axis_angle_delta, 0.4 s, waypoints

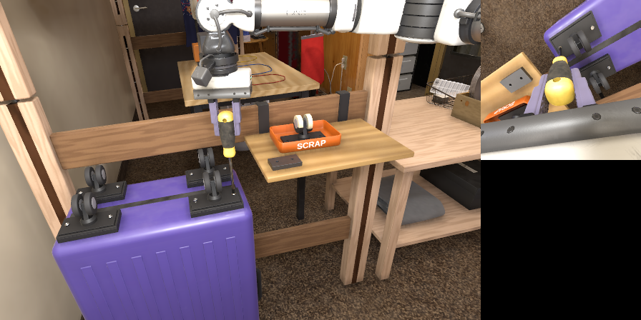R 806 -190 845, -1 0 -100, 98 21 -1, 32. Base. Camera 568 364 1101, 32 -82 -48, -94 -32 -7

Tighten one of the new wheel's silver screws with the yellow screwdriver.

position: -0.2 0.0 -0.2; rotation: 0.00 0.00 -1.00 15.9; gripper: 2.4
